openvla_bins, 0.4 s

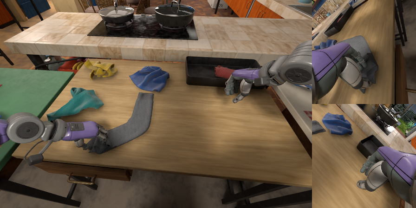R 277 -30 496, 0 66 75, -20 -73 65, 22, tips 15 28 124, 21 65 125, 4 65 125, -13 66 122. L -225 151 517, 5 64 77, -88 39 -28, 33, tips 15 -22 125, 21 -70 125, 4 -69 125, -13 -66 122. Base. Head 0 49. Camera 1305, 0 -66 -75

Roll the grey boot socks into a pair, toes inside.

128 128 128 128 128 128 60 128 128 128 128 128 128 128 128 128 128 128 128 131 127 129 128 128 128 48 128 123 128 128 133 128 128 133 128 128 134 128 128 128 128 128 128
